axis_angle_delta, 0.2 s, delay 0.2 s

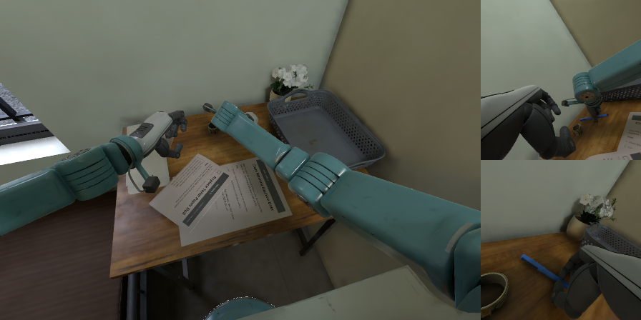R 670 -161 -5, 25 12 -96, 43 -90 0, 0, tips 18 35 106, 19 55 107, 7 44 65. L 539 24 160, 34 -46 -82, -74 41 -53, 16, tips 17 -25 106, 17 -68 108, 6 -44 74. Camera 160 -19 550, 58 -15 -80, -26 -97 0

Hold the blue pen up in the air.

right position: 0.0 0.0 2.1; gripper: 0.0; thumb: 0.1 1.0 -0.4; index: 0.2 -1.0 -0.5; middle: 0.0 0.1 -0.2
left position: 0.0 0.0 0.0; gripper: 1.6; thumb: 0.0 0.0 -0.1; index: 0.0 0.0 0.0; middle: 0.0 0.0 -0.1
